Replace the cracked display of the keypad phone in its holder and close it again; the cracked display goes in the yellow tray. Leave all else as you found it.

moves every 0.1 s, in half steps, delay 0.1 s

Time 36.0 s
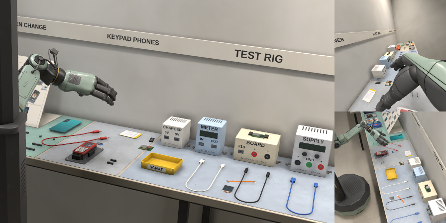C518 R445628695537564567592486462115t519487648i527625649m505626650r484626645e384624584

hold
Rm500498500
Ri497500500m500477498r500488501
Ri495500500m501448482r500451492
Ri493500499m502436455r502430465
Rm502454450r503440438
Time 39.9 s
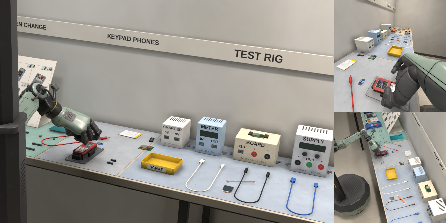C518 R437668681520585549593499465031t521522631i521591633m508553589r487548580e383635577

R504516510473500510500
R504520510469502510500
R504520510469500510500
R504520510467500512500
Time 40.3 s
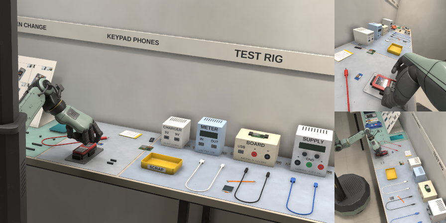C518 R437672682514594532593498464031t521522631i521591633m508553589r487548580e384635588

R504520510468500513500
R504520510471500511500
R503520508475500509500
R500518504481500507500
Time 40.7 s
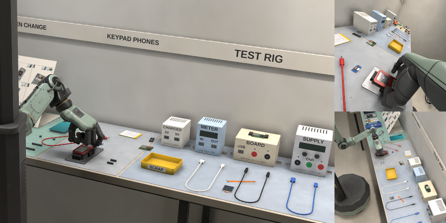C518 R438676683505599509594498465031t521522631i521591633m508553589r487548580e387634602

R499514503489500505500
R500508500494500502500
hold
hold
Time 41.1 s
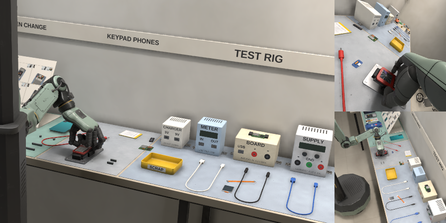C518 R438679684501600499594498465031t521522631i521591633m508553589r487548580e389633607

R500500500t501502498i500499498
R500496500t501505498i501495498
hold
Rt500499500i501496499
Rt500498501i500499500
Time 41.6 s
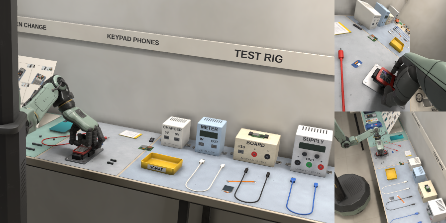C518 R438679684502600499594498465027t522524629i522587631m508553589r487548580e389633608

R500500500t500507499i501492497m500500498r500500499
Rt501517496i502484494m500500496r500500496
Rt502522494i504480491
Rm500500496r500500496
Rt502523492i504478491m500500496r500500497
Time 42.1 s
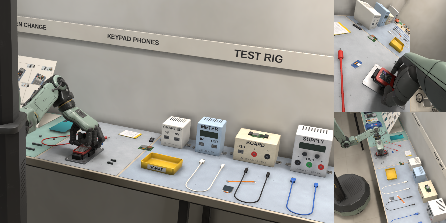C518 R438679684502600499594498465025t522525630i522585630m508553586r487548576e389633608

Rt502523491m500500496r500500497
R500500500m500500496r500500497
R500498500m500500496r500501497
R500496500
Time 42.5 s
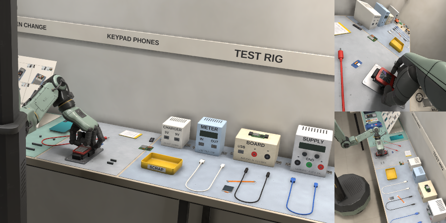C518 R438679684502600499594498465025t522525630i523586631m508553581r487548572e389633607

Rm500500497r500501497
R500494500
R500492500m500501498r500501498
R500490500
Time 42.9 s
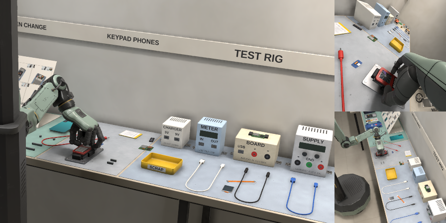C518 R438679684502600499594498465025t522525630i523585631m508553577r487550569e389633607

R500492500i504477490r499502499
R500492500
R501490502
R510480508
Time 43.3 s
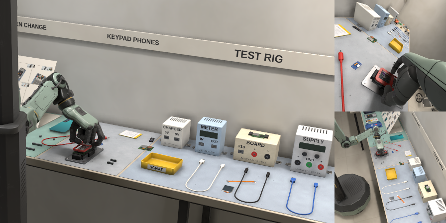C518 R438676684502600499594498465025t522525630i524585631m508554576r486551568e389633608

R522474517
R548484534
R572500549
R584508560
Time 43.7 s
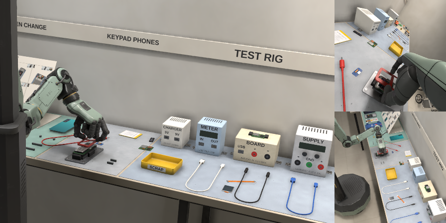C518 R443672688502600499594498465025t522525630i525585631m508554576r486552568e391631613

R588508563
R586508561
R584510558
R568528547
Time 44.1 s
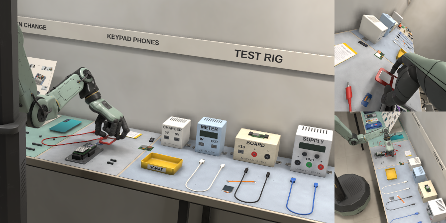C518 R462674701501600498594499465025t522525630i525585631m508554576r486552568e400625628

R548546534
R522548517
R506536506
R499520498
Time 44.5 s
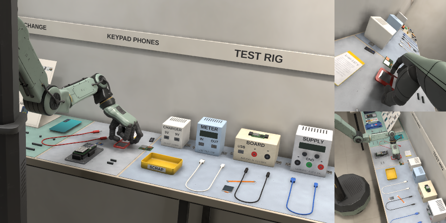C518 R473682708501600498594498465025t522525630i525585631m508554576r486552568e407618638

R499508498
hold
hold
R500502500t501512496i500488495
R500500500t501500500i500499500
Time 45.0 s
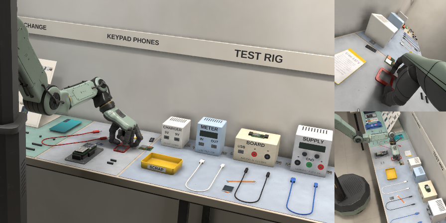C518 R473685708502600499594498465025t522525630i525585631m508554576r486552568e407618638

Rt500499500i500501500
R499496498
R499486498506500498500t499499500i500502500
R499474498514500496500t499498500
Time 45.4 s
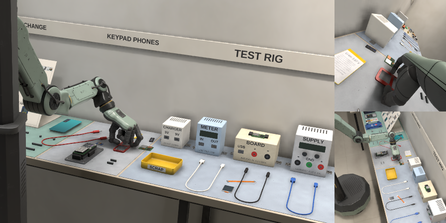C518 R473684708502600499594498465027t523524630i524586631m508554576r486552568e407618637

R495462496519500493500t499496502i499505501m500499506r500498505
R486454490522500490500t499498501i498504501m500498509r500499506
R466464472525500491500m500498509r500499506
R444482457525500491500m500500507r501499506
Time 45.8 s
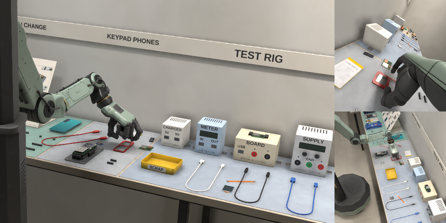C518 R472677708507599512594498465031t522521631i523590632m508552581r486550572e403624629

R429492448524500489500t500500499i499500500r501499505
R421496444524500489500m500501503r500499505
R420498442523500492500
R422498441523500492500
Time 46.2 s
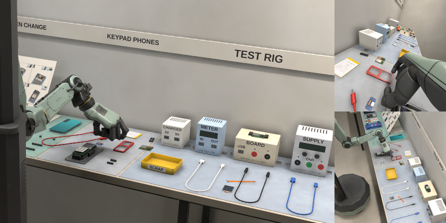C518 R458673698514594531593498464031t521521630i522591632m508552588r487549578e391633607

R428500446522500493500
R437500453520500494500
R451500465516500495500
R466500477510500496500
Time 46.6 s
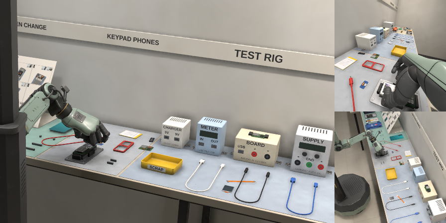C518 R442672687519587546593499464031t521521630i521591632m508553589r486549580e384635585

R481502489504500500500
hold
hold
R500500500500500500500
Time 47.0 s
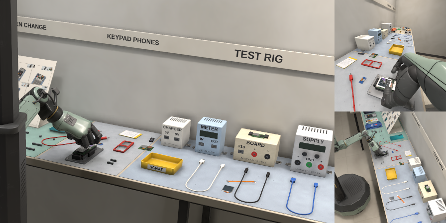C518 R438672684521584550593499464031t521521630i521591632m508553589r486549580e383635578

hold
R500500500t500501498i500499498
R502500503494500502500t501505498i501496498
R503502508489500505500t501505499i501495499
R504504510481500507500t501504500
R505506511475500509500i500497500
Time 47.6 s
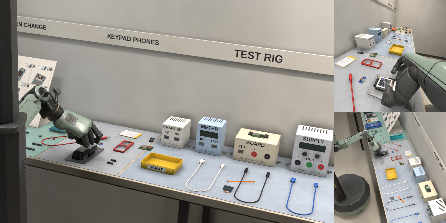C518 R438672684519586547593499464026t522525629i522588630m508553589r486549580e383635581

R505506516471500511500i500499500
R506506517470500512500t500502499i500497499r500500499
R506506517467500512500t500501500i500500499r500499500
R505506516467500512500i500501500
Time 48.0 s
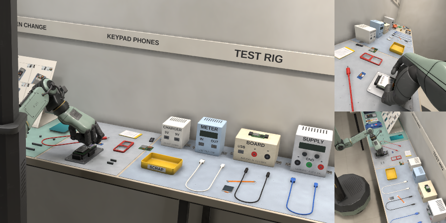C518 R439674687512595528593499464022t522527629i522585630m508553589r486549580e386635594

R504508514471500511500i500501500
R505510511474500512500
R504512507479500508500
R503514505486500504500
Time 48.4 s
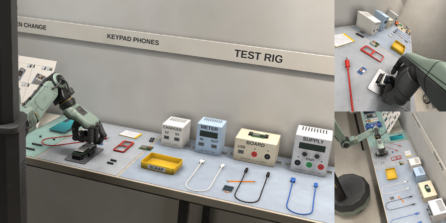C518 R439676689504600506593499465022t522528629i523585630m508553589r486548580e389632609

R501510502494500502500
R500502500498500501500
hold
R500500500
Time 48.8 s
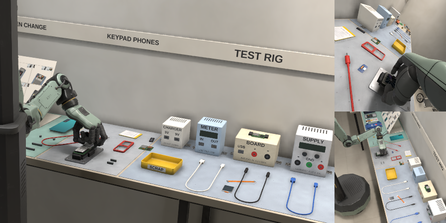C518 R440678689501600499594498465022t522528629i523585630m508553589r486548580e390631613

Rt500501500
R498502501t500505500i500496501
R498504501
Ri501495500
Rt500498500i501495500
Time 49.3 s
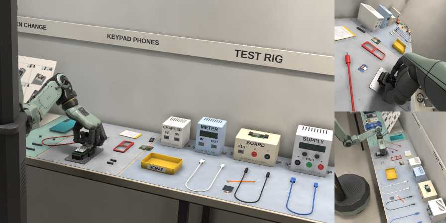C518 R439679689501600499593498465018t522530629i523582631m508553589r486548580e390631613

Rt500502498i500496498r500501499
Rt501507497i501492496m500500496r501500497
Rt501513496i502489495r501500496
Rt501512496m500500496
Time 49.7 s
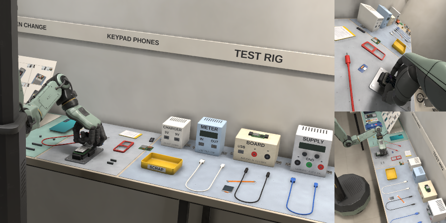C518 R440679689501600499593499465018t522530629i523581630m508553588r486549579e390631613

Rt501513496i502487495m500500496r500500496
Rm500500496
Rm500500496r500500497
R500500500m500500496r500501497
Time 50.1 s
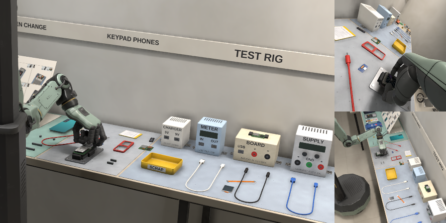C518 R440679689501600500594499465018t522530629i523581631m508553583r487548574e390631613

R500498500
R500496500m500500497r500501497
R500492500t501513495m500501497r500501497
R500490500
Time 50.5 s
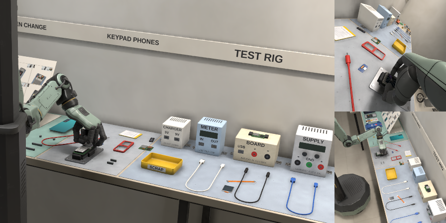C518 R440679689501600499594499465018t522530629i523581631m508553578r487549570e390631613

R500490500
R506480498r499502499
R515468498
R543478496
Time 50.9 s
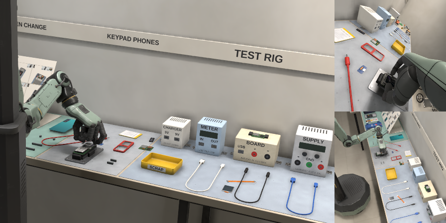C518 R440675689501600499594498465018t522530629i523581631m508554576r487551568e390631613

R572498494
R590510492
R594516492
R576532492
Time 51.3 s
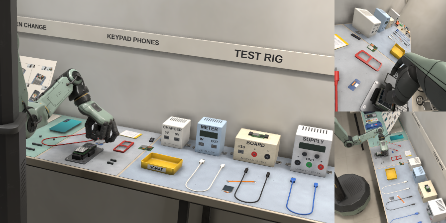C518 R454674688501600499594499465018t522530629i523581631m508554576r486552567e394630615

R546550494
R519550497
R504540500
R500524500
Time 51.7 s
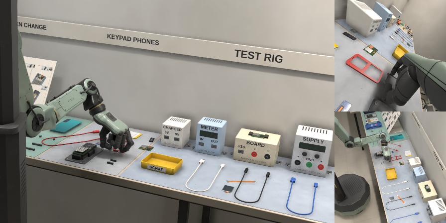C518 R465683687501600499594499465018t522530629i523581631m508554576r486552567e398630616

hold
hold
Rt501511496i502489496
R500500500t501505498i501495498
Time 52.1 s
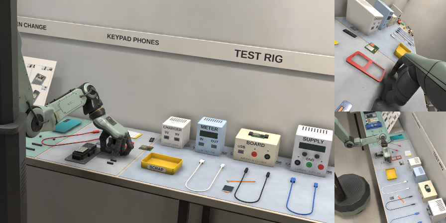C518 R466685687501600499594498465018t522530629i523581631m508554576r486552567e398630616

Rt500499500i500501500
R500496500
R499482498508500497500
R496464498516500495500t500498500i500503500m500499503r500499503
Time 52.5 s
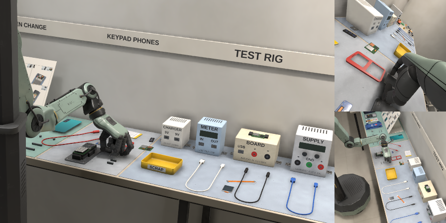C518 R466685687501600499594498465019t522530629i523581631m508554576r486552567e398630616

R488452496522500490500t500499500m500500507r500499506
R475448497529500489500m500500507r500499506
R442464502529500489500m500500507r500499506
R414484507521500492500m500499506r500499505
